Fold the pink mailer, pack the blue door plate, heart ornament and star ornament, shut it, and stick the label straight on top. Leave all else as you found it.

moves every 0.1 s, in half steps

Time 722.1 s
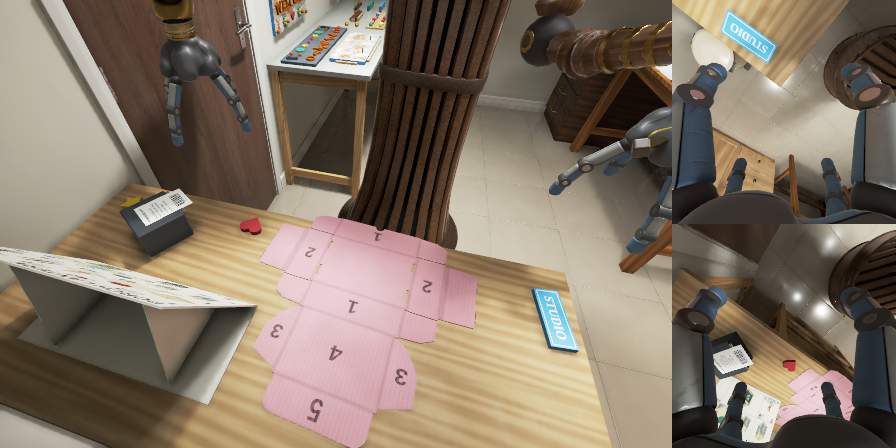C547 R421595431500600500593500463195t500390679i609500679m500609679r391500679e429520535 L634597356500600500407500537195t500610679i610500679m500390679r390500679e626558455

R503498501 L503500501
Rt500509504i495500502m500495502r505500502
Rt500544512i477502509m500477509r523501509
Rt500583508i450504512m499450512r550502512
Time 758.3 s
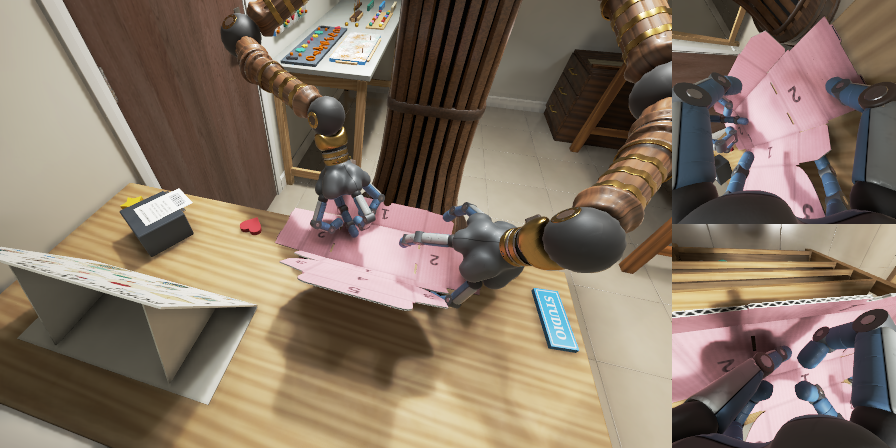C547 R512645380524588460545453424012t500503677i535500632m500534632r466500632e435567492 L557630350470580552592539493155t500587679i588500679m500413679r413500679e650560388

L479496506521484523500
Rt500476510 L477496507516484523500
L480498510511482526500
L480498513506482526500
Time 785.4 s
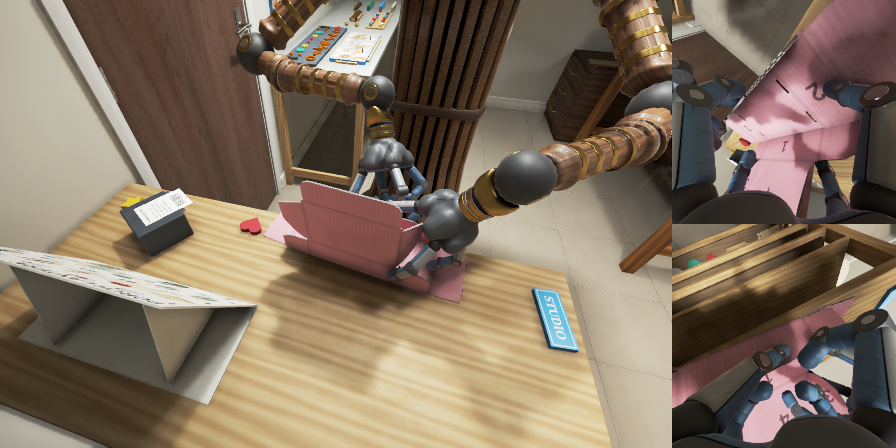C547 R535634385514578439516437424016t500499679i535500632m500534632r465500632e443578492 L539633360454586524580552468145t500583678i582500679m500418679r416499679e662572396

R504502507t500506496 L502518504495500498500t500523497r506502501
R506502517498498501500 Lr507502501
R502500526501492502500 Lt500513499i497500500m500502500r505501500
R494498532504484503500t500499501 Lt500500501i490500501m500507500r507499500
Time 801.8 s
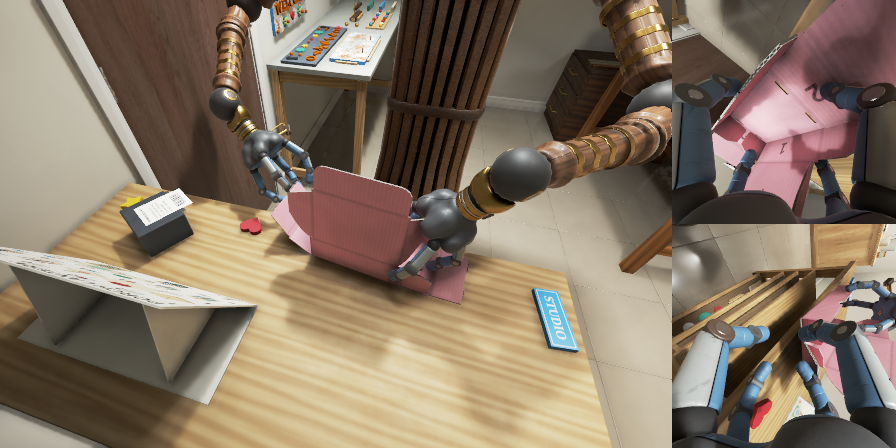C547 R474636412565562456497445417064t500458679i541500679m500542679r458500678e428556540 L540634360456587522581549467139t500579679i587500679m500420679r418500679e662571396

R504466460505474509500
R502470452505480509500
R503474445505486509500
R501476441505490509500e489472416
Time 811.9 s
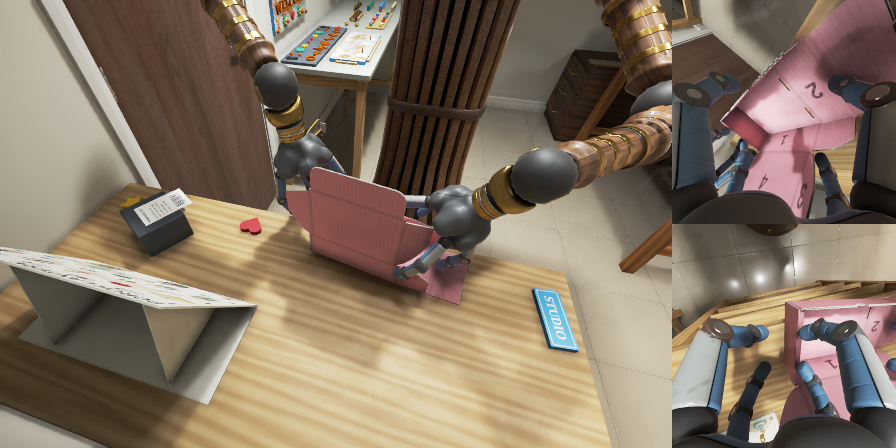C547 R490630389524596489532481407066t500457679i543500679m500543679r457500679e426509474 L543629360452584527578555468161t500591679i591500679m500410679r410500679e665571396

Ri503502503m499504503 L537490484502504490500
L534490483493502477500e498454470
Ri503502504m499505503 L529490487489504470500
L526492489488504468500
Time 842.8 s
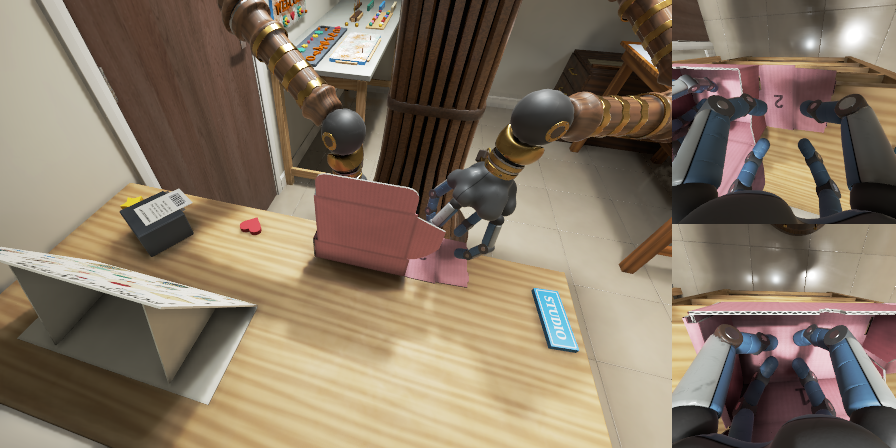C547 R512644376511599498552493415037t500475674i531500678m500531678r475499675e446519444 L562626361474597500585523548071t500544679i545500679m500454679r454500679e681564397

L575486480517502512500t500497499i495500499m500505499r504500499e555508528
L533494490t500488496i484500494m500516494r516500494e522502511
Lt500500501i500500501m500500501r501500501
Lt500496500i494500499m500506499r506500499
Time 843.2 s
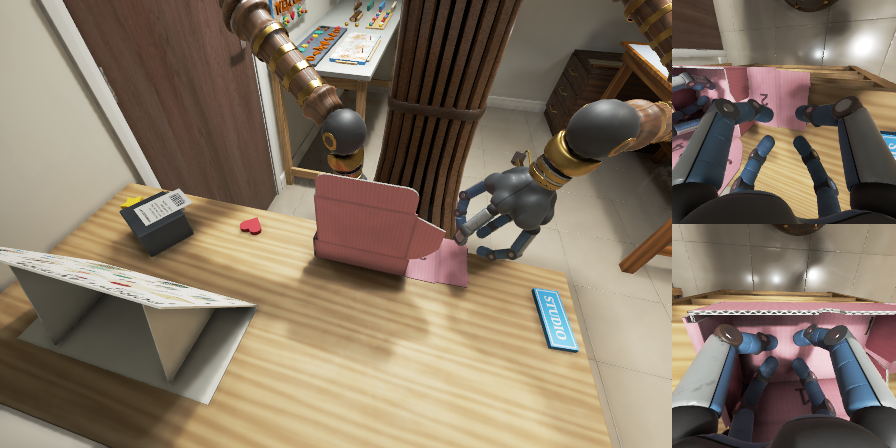C547 R512644376511599498552493415037t500475674i531500678m500531678r475499675e446519444 L574624358467594509583524550049t500536676i533500675m500467675r466500675e688565401

Lt500506503i509500504m500492504r492500504
L512506523501494506500
L527514558502484517500
L536520576503478523500e574574601
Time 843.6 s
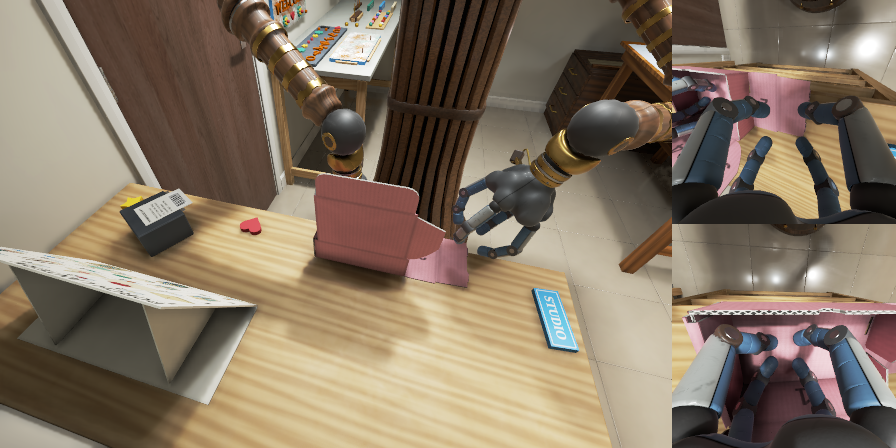C547 R512644376511599498552493415037t500474674i531500678m500531678r475499675e446519444 L575625361464593508581526553061t500541679i540500679m500460679r460500679e694571408

Ri499500500m500499500 L537524578504478525500e571566610
Rr494501503 L535528572504478525500m500499500e574538601
L530530568504478525500e578510592
Rr493501503 L529540562504478525500e570510597
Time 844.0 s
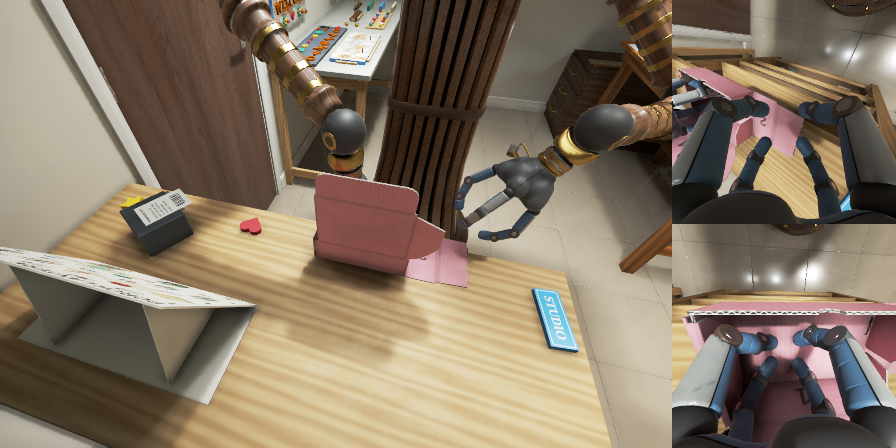C547 R512644376511599498552493415037t500475674i531500678m500531678r475499675e446519444 L583631379444583501562540567063t500541679i542500679m500459679r459500679e712580431

Ri501500500m500501500 L528554551502480526500e559512598
Rt500493504 L526570543499480525500e545518601
L523582536499480525500e527530610
Rr492501504 L514584524499480525500e505538598
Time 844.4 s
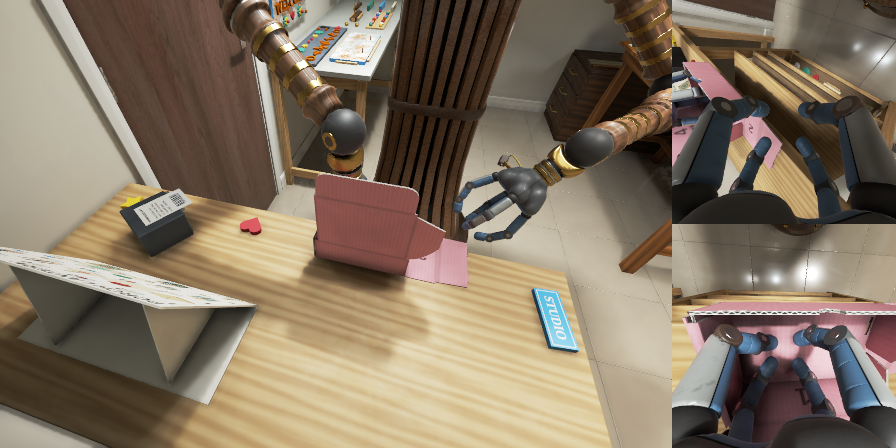C547 R512644376511599498552493415037t500475674i531500678m500531678r475499675e446519444 L588645389430571491541551576063t500541679i542500679m500458679r459500679e722585455

Rr493501503 L505580504497484521500e490536568
Rt500494504i499500499m500499499r494501503 L494568488497490517500
L485552470498494514500
Rm500499500 L484530463498496510500
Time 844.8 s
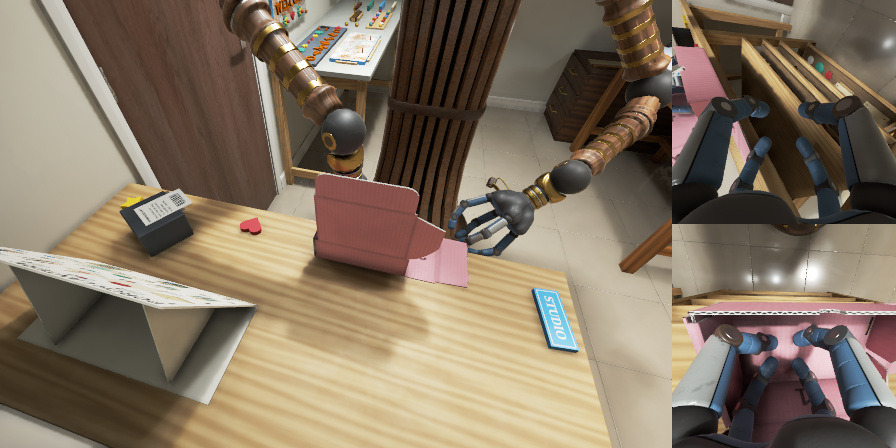C547 R512644376511599498552493415036t500475674i531500678m500531677r475500675e446519444 L587658387422560484527556578063t500541679i542500679m500458679r459500679e718592464

Rt500494504i499500500m500499500r495500503 L484508463
Rt500495504i498500500m500498500r496500503 L489484474
L495464485499502498500
Rt500494504i499500500m500499500r495500503 L495452496499506498500
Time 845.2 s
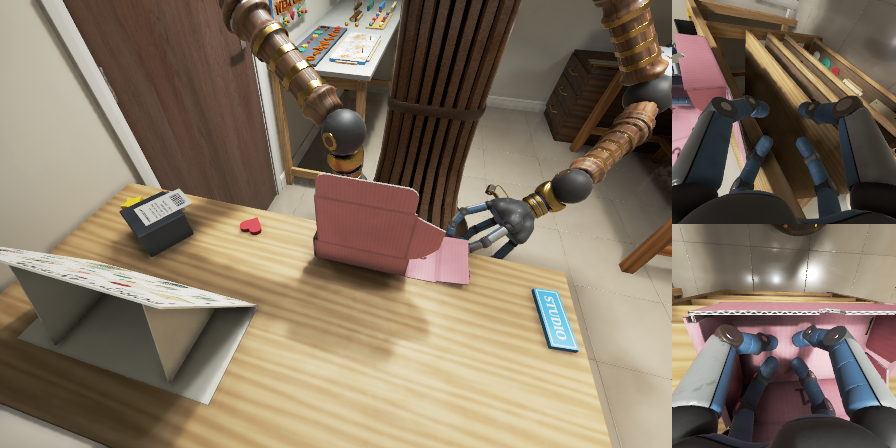C547 R512644376511599498552493415034t500475674i529500677m500529677r475500675e446519444 L584657380420558483525558578061t500541679i542500679m500461678r459500679e716592460

Ri501500500m500501500r494500503 L495448498500508500500m500497501
Rt500493504i502500501m500502501r493500503 L491444500502512499500
Ri503500501m500503501 L486440498501518497500m500498500e501480454
L486442494499526494500m500498500e490482445
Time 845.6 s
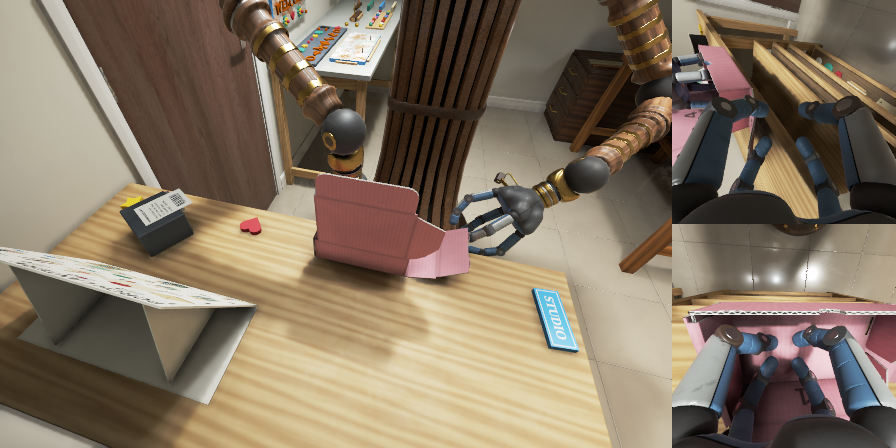C547 R512644376510599498552493415036t500475674i530500678m500530678r475500675e446519444 L583645380420559491533557575063t500541679i542500679m500459679r459500679e718588453

Rt500492504 L483446488499530494500
Ri501500500r492501503 L480452483501532493500m501497500
Rm500501500 L477460478500534491500
Rr492501504 L472464472499530489500
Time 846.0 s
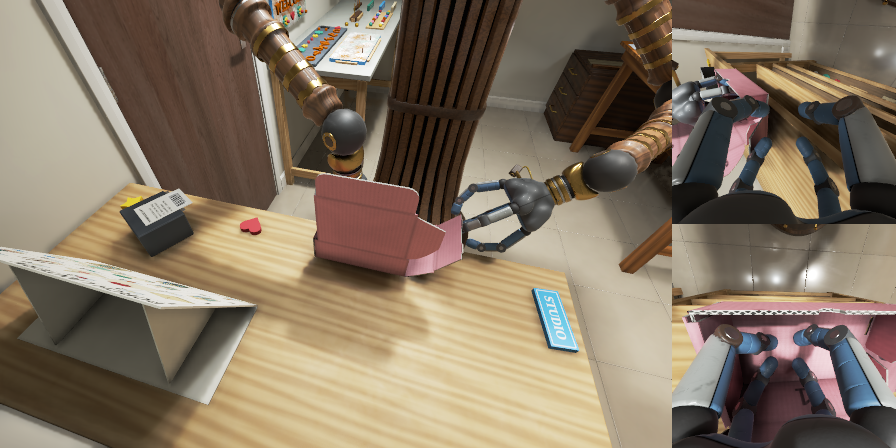C547 R512644376510599498552493415037t500474674i532500678m500531678r474499675e446519444 L579635377424564510553554565064t500541679i542500679m499458678r459500679e714581435

Rt500494504i498500500m500499500r495501503 L468470464497522490500
Rt500496503i496500498m500496498r497501502 L466474459497516490500m501499501
Ri496500498r498501502 L464476456497510490500e454464423
Rm500497499r497501502 L459478456498506492500e453466430
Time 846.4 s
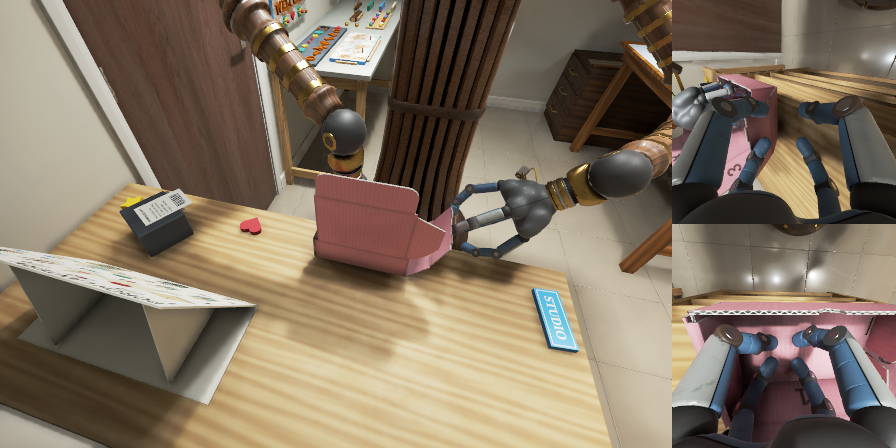C547 R512644376510599498552493415034t500475674i529500677m500529677r474500675e446519444 L572629368431570519566551556064t500541679i542500679m500457679r459500679e705573417

L457482459496502493500e454470440
Rt500495504i500500501m500500501 L455482473496500493500
Ri501500501m500501501r496500503 L454480494m501500500
Rt500494504m500502501r495500503 L453482508497498495500
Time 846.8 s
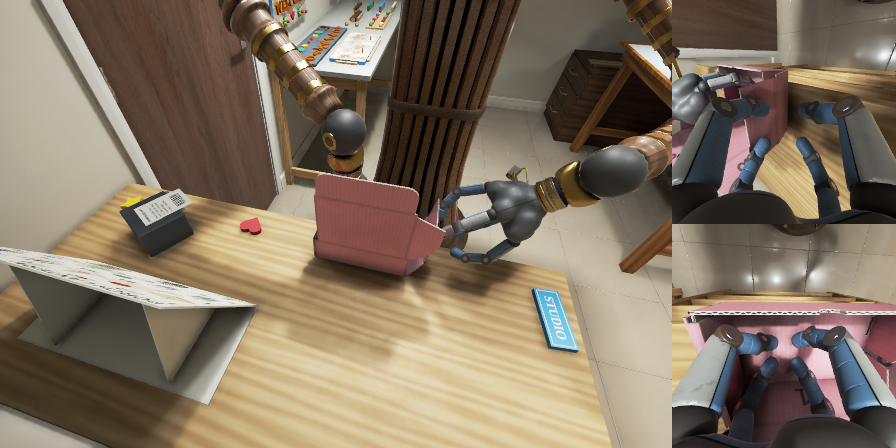C547 R512644376510599498552493415034t500475674i529500677m500528677r474500675e446519444 L563625362434573519569548554064t500541679i542500679m500458679r459500679e696568407

Rt500493504i502500500r494500503 L452486516496498493500
Ri502500501m500502501 L449492515496500488500e459474460
Ri503500501m500502500r493500503 L447498516496500484500e450464451
Rt500492504m500502500 L449506515494500480500m500499500
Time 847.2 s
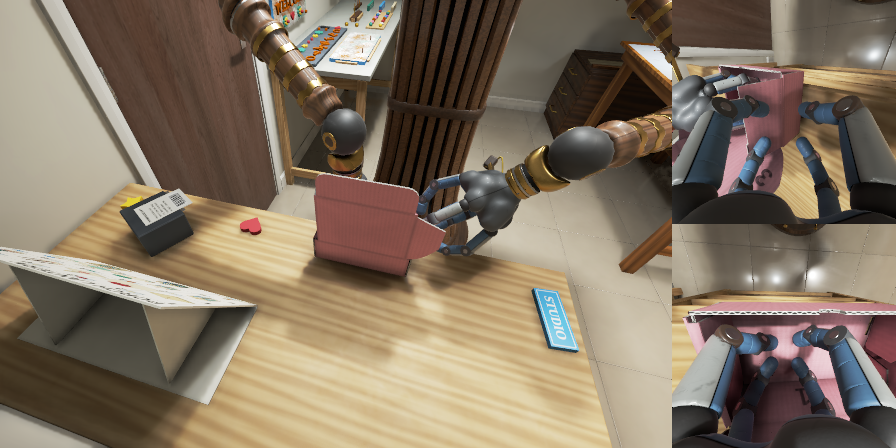C547 R512644376510599498552493415036t500475674i531500678m500530678r474500675e446519444 L552624365441579516572543554063t500541679i542500679m501458679r459500679e688562398

Rm500502500 L452516516494500480500
Rr493500504 L459526512495500482500
Rt500494504i499500500m500499500r495501503 L471538510494500483500m500499501
Rt500496504i496500499m500496499r497501503 L481546507494500480500m500498501
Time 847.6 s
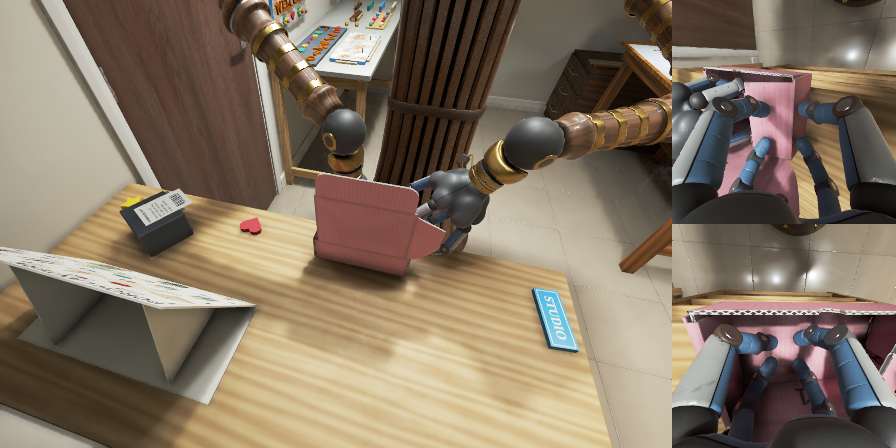C547 R512644376511599498552493415038t500474674i532500678m500532678r474499675e446519444 L544629368452587513578535552063t500541679i540500678m500458679r459500679e676558391

Rt500496503i496500498r497501502 L488546504494500479500e445482476
Rt500495503i498500499m500498499 L493540504493500472500
Rt500494504i501500500m500501500r495500503 L495530503491500469500i501500500
Rt500493504i502500501r494500503 L493522504490500467500i501501500
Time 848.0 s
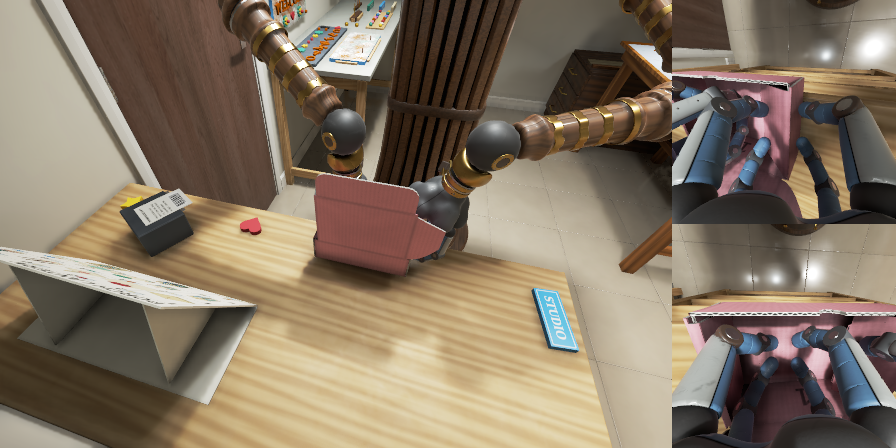C547 R512644376511599498552493415034t500475674i529500677m500529677r474500675e446519444 L542638368470595509584522550065t500542679i542499679m501457679r458500679e663553386

Ri503500501m500503501 L492518502490500467500m499501500
Rt500492504r493500503 L494514501493500472500i500501500
Ri502500501 Li499501500m499502500
Rr493500504 L501500502i499501500
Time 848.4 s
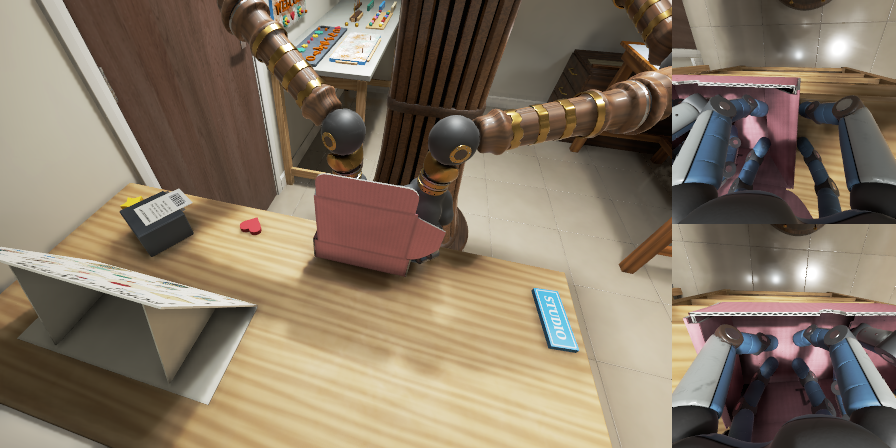C547 R512644376511599498552493415036t500475674i531500678m500531678r474500674e446519444 L542641368487599504586509550065t500542679i543500679m501457679r458500679e651548383

Rt500493504i499500500r494500503 Li498501500m498502500
Rt500494504i498500499m500498500r496500503 Lm498502499
L502502499499500498500t500494500i499501500m499502499r506500500
Ri498500499m500498499 L504504498496500493500
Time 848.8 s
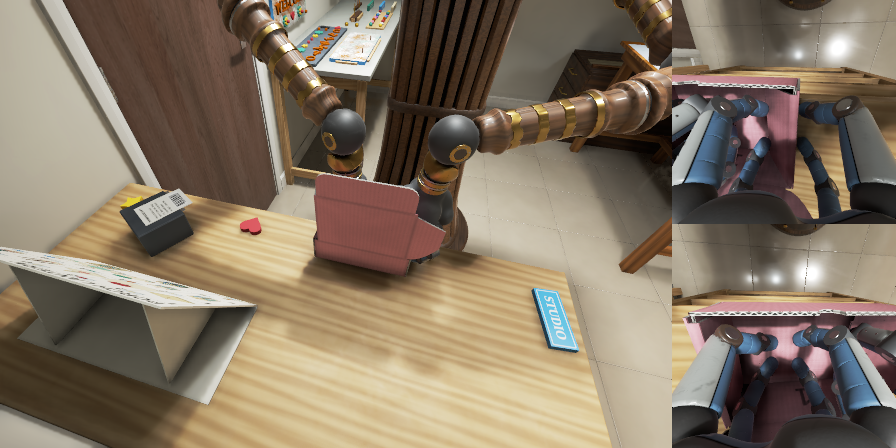C547 R512644376511599498552493415036t500475674i530500678m500530678r474500675e446519444 L542641368488599504586509550063t500541679i543500679m500457679r459500679e651548383

Ri499500500r495500503 L504506498497500490500t500499500r506500500
Rt500493504i501500500m500501500r494500503 L503506496497500490500t500491496i485500495m500515495r513500495e470488495
Ri502500501m500502501 L504506498497500490500t500482491i470500487m500529488r526500487
Rr493500504 L504504500498500492500t500484492i475500488m500525489r521500488
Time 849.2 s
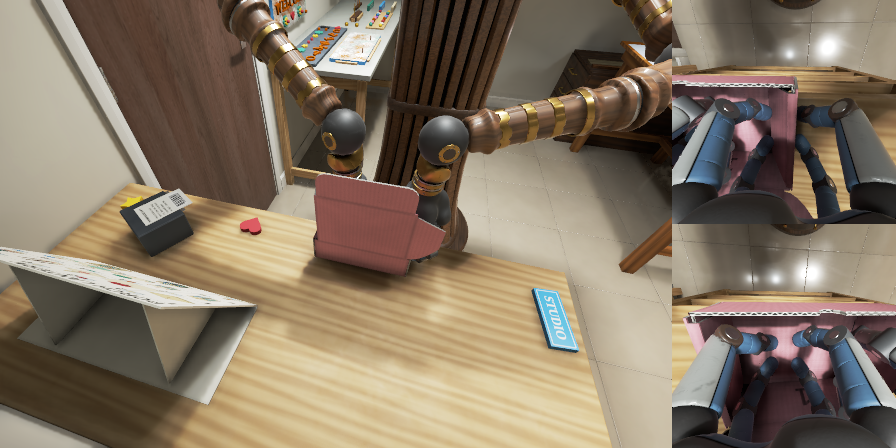C547 R512644376511599498552493415035t500475674i530500678m500530677r474500675e446519444 L543642367495600501587503549041t500531676i530500675m501470675r470501676e646545382

L503502501t500486494i484501493m499516493r520499490
L504500500498500496500i490504497m496510496r517497492
Rm500501500 L504500500t500487494i489505496m495511495r517496491
Rt500493504i501500500 L504502500500500496500t500487494i487507495m494513494r517496492
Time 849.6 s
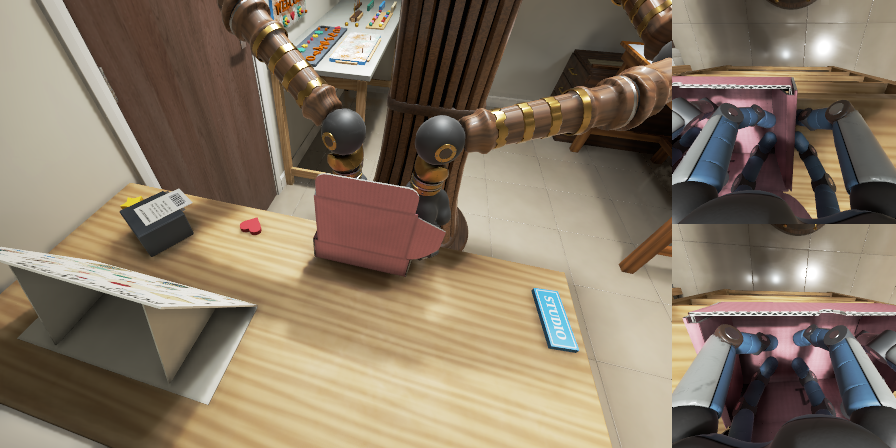C547 R512644376511599498552492415036t500475674i531500678m500531678r474500675e446519444 L543642367497600501587502549033t500527675i525497673m503474674r475503674e645545382

L504504500499500494500t500487493i486508494m494515493r517496491
L506504499i482503490m497518490r519497489
Ri499500500r494500503 L504504500497500495500t500487493i482503490m498518490
Rt500494504m500499500 Lr518498489
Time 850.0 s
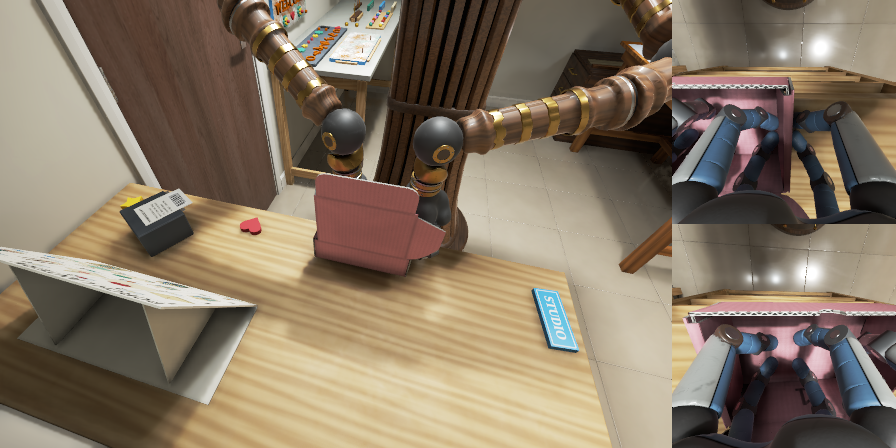C547 R512644376511599498552492415037t500475674i532500678m500531678r474500675e446519444 L544643367500600500587500550020t500521673i518498671m502482670r481502672e644545381

Rr495500503 Lm498511494
Lt500488494i488502494m498511495r518498490
Lt500488495m498511496r518498490
Rt500493504r494500503 Lt500487494i487501494m498512495r519498489
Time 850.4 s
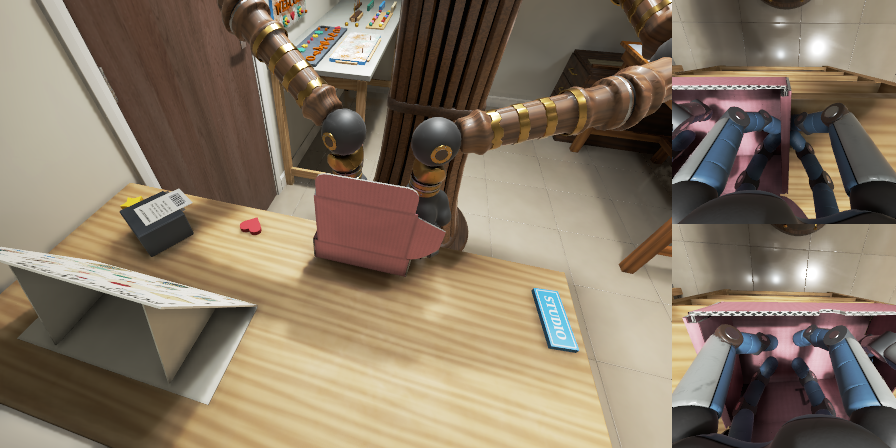C547 R512644376511599498552493415036t500475674i531500678m500531678r474500675e446519444 L545643367501600500587499550012t500518672i514498669m502486669r485503671e643544381

Ri501500500m500501500 Li487501493m498512493
Rr493500503 Lt500488492i487501492
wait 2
Ri499500500m500499500r495500503 L496502502t500488492
Rt500494504i498500499m500498499 L496504502
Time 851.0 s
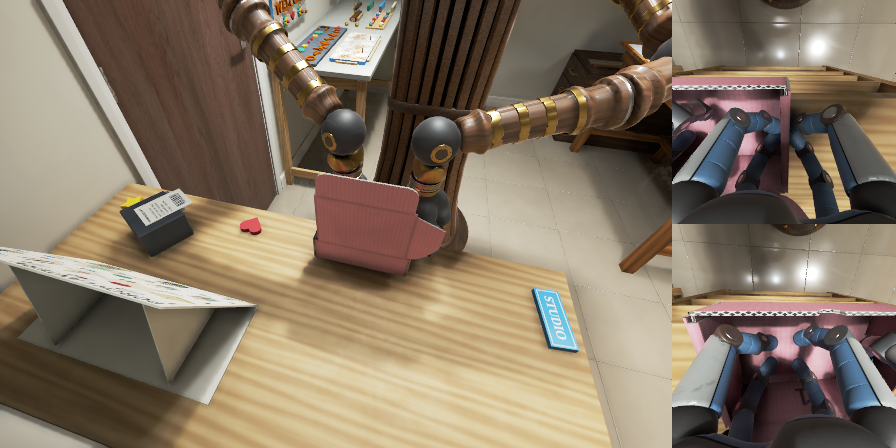C547 R512644376511599498552493415037t500475674i532500678m500531678r474500675e446519444 L545643367501600500587499549012t500518673i514498670m502487670r486504671e643544381

Rr496500503 L496506502i487502492
Rr495500503 L498512501
L499518503
Rm500501500 L499524503
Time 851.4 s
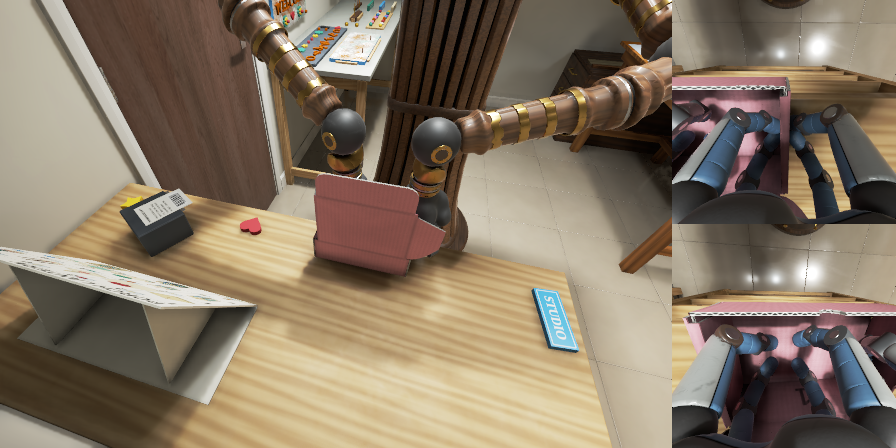C547 R512644376511599498552492415035t500475674i530500677m500530677r474500675e446519444 L545643367501600499587499549011t500517672i513498670m502487670r487505670e643545382

Rt500493504i501500501m500501501r494500503 L498526501t500489493i485502490m498514490r516495489
hold
hold
Rm500501500 L497520504
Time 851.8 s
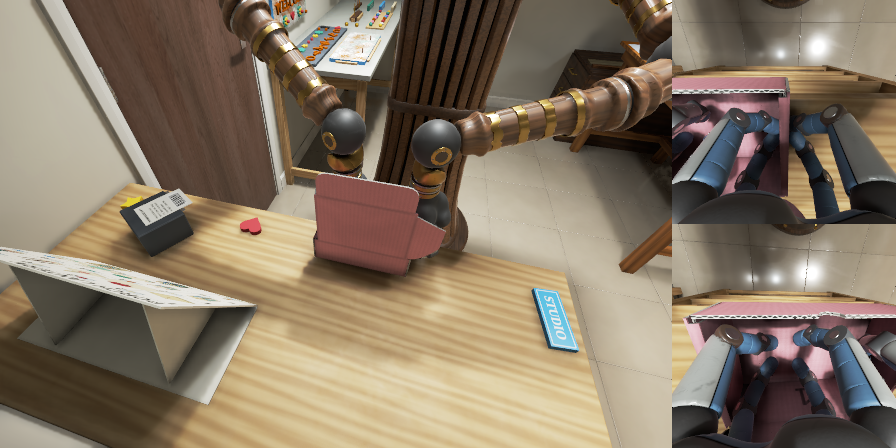C547 R512644376511599498552493415037t500475674i531500678m500531678r474500675e446519444 L545644367501600499587499549010t500516671i514497669m503487669r488506669e643545382

Ri501500500r493500503
Rt500492504 L497518504t500495498i492502496m498507496r508497496
L499512503t500500501i499500500m500501500r501500500
Rt500493504 L499506503t500501500i501500500m500499500r499500500
Rt500495504i497500499m500497499r496500503 L499502503t500502500i502500500m500498500r498500500
Rt500496503i495500498m500495498r499500502 L499498503i502500500m500498500r498499500
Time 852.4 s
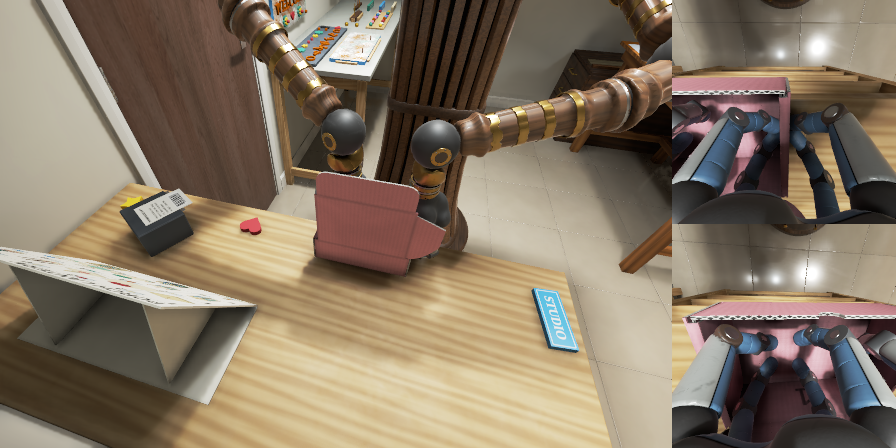C547 R512644376511599498552493415037t500475674i531500678m500531678r474500674e446519444 L545644367501600500587499549014t500519672i515497670m503485670r487506669e643545382

Ri494500498m500495498 L499496503t500502500i502500500m500498500r497499500
Ri497500499r498500502 Lt500514503i514501504m499487504r483497505
Rt500495503i501500500m500500501r497500502 L500496500t500524505i523502507m498479507r472495508
Rt500494504i503500501m500502501r495500503 Lt500523506i521502507m498479507r475495508
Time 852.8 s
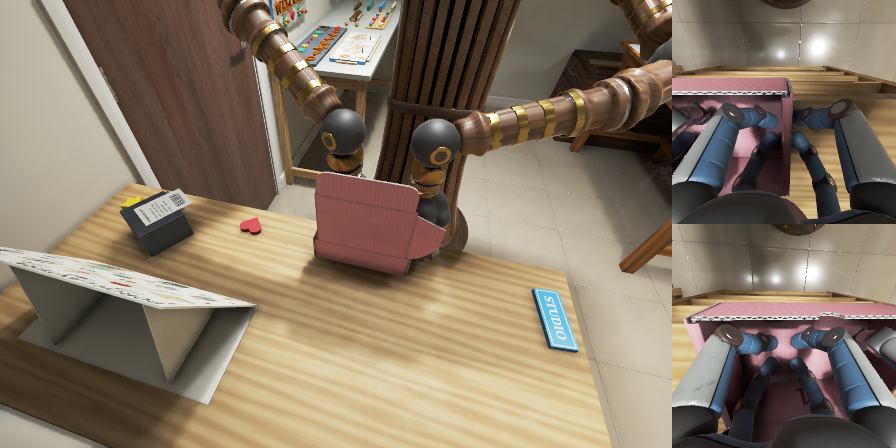C547 R512644376511599498552493415032t500475674i527500676m500527676r474500675e446519444 L544644367501600500587499549031t500528674i523498672m503477672r477504672e643545382

Rt500493504i504500501m500503501r494500503 Lt500510504i514502505m498485505r486497505
Ri503500501m500503501 L501494502i507501502e496492497
Rm500503501 L501484502i504501501m499496501
L501468502m500497501
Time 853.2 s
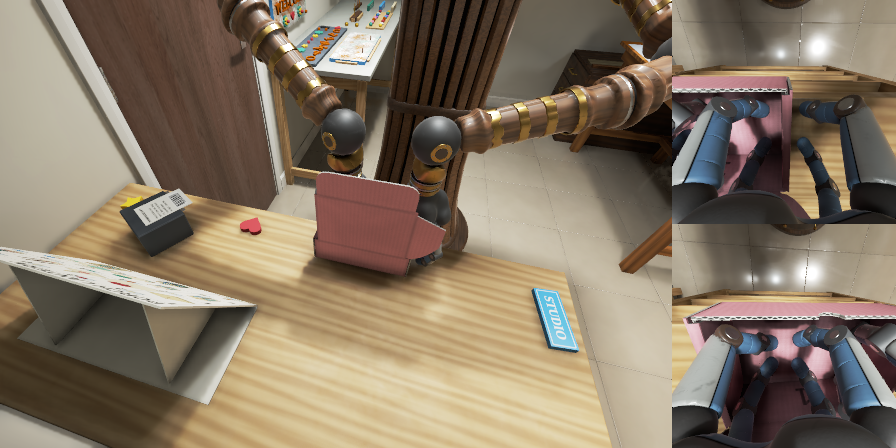C547 R512644376511599498552492415035t500475674i530500677m500530677r474500675e446519444 L544643367501600500587500549064t500543679i541500678m500459678r458501678e643543381

Ri499500500m500499500r495500503 L503452501501500502500
Rt500494504 L506438504503500505500r499499500
L516434510503500510500e542474494
L530450510505500518500
